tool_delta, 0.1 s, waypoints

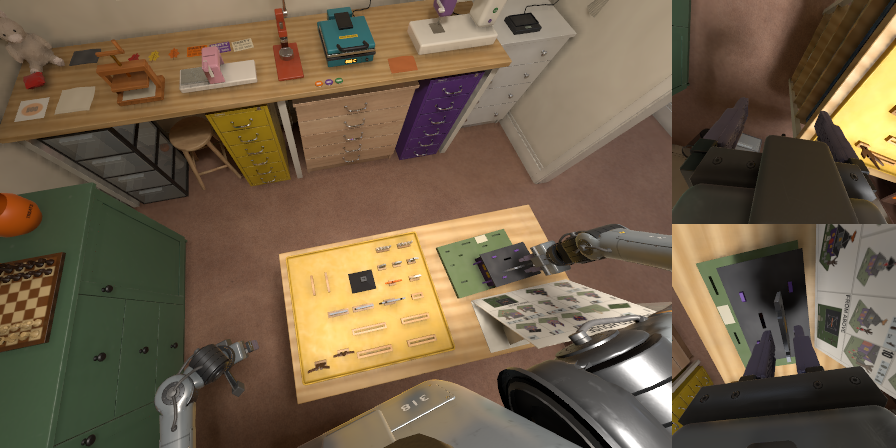R 672 861 182, 0 100 0, 27 0 -96, 28. L -308 893 -99, 0 100 0, 89 0 45, 93. Base. Head -23 69. Camera 1051, 0 93 36, 100 0 0

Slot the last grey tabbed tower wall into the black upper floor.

R418498480500499500500 L501500499500500502500 B500500500 E502500
